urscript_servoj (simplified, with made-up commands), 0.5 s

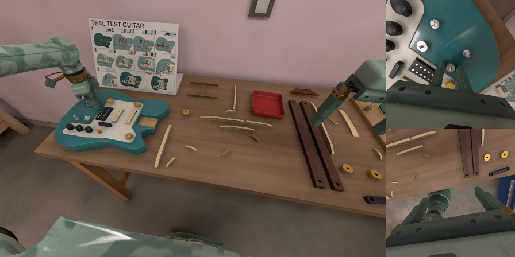R joints 116 61 -88 120 -117 126 -163, 393 -265 1120, 0 0 -100, 0 -100 0, 110. L joints 105 56 -120 64 129 -84 146, 538 492 922, 0 0 -100, 88 47 0, 28. Torso joints 328. Base. Head 10 52. Camera 144 13 1357, 61 11 -79, 17 -98 0
right: servoj([2.0251, 1.0578, -1.5338, 2.1013, -2.0431, 2.2009, -2.8430])
right: rq_move(0)
left: servoj([1.8329, 0.9737, -2.1001, 1.1155, 2.2588, -1.4632, 2.5565])
left: rq_move(191)
set_torso([0.328])
set_base([0.000, 0.000, 0.0000])
set_head([0.1742, 0.9067])

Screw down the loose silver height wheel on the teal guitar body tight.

right: servoj([2.0248, 1.0570, -1.5341, 2.1002, -2.0432, 2.2007, -2.8432])
left: servoj([1.8276, 0.9706, -2.0970, 1.1082, 2.2598, -1.4633, 2.5436])
left: rq_move(255)
set_head([0.1725, 0.9079])
